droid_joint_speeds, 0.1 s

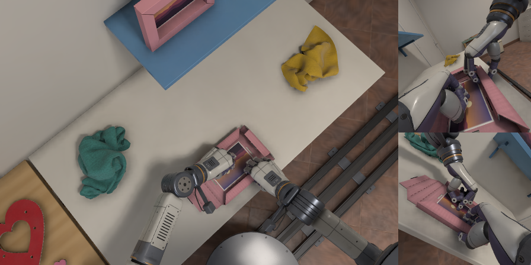R joints -32 13 -3 135 -2 -55 16, 360 -228 801, 19 0 -98, 98 -3 19, 20, tips 15 32 123, 21 68 125, 4 68 126, -12 68 122, -27 63 108. L joints 50 5 -82 67 107 -40 -53, 430 -198 794, -24 -35 -91, -5 94 -35, 0, tips 21 -44 80, 17 -47 124, 6 -44 74, -10 -40 66, -23 -39 60. Torso joints 720. Base. Camera 390 -26 1816, 18 -16 -97, -67 -74 0

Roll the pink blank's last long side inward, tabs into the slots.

[-0.13, 0.00, 0.02, 0.00, -0.06, 0.31, 0.02, 0.96, -0.006, -0.015, 0.010, 0.003, 0.011, 0.000, 0.000, 0.000, 0.000, 0.000, 0.000, 0.000, 0.000, 0.008, 0.011, -0.01, -0.01, 0.01, -0.02, 0.00, 0.00, -0.02, 1.00, 0.000, 0.000, 0.000, -0.001, -0.013, 0.002, 0.000, 0.000, 0.000, 0.000, 0.000, 0.000, 0.000, 0.000, 0.000, 0.000, 0.000, 0.000, 0.00]
